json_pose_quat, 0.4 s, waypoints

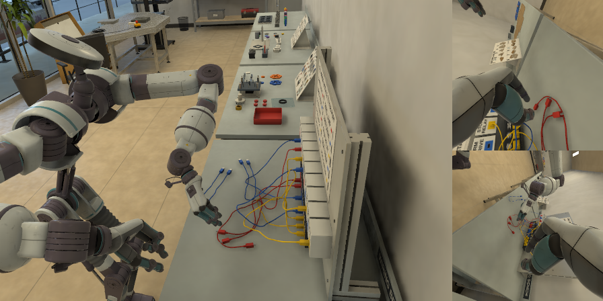R 535 -566 1142, 64 4 -76, 1 100 6, 8, tips 21 38 153, 23 79 155, 8 54 93. L 611 -186 951, 63 9 -77, -20 98 -5, 9, tips 21 -37 153, 23 -79 155, 8 -55 93. Base. Camera 837 -1181 1830, -15 85 -50, 99 14 -6
{"right": {"position": [0.535, -0.566, 1.142], "rotation": [0.342, 0.014, 0.939, 0.025], "gripper": 0.008, "thumb": [0.021, 0.038, 0.153], "index": [0.023, 0.079, 0.155], "middle": [0.008, 0.054, 0.093]}, "left": {"position": [0.611, -0.186, 0.951], "rotation": [0.340, -0.104, 0.935, 0.011], "gripper": 0.009, "thumb": [0.021, -0.037, 0.153], "index": [0.023, -0.079, 0.155], "middle": [0.008, -0.055, 0.093]}, "base": [0.000, 0.000, 0.000]}

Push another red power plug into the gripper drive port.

{"right": {"rotation": [0.343, 0.014, 0.939, 0.025], "gripper": 0.009, "thumb": [0.021, 0.038, 0.154]}, "left": {"position": [0.652, -0.233, 0.922], "rotation": [0.339, -0.108, 0.934, 0.009]}}
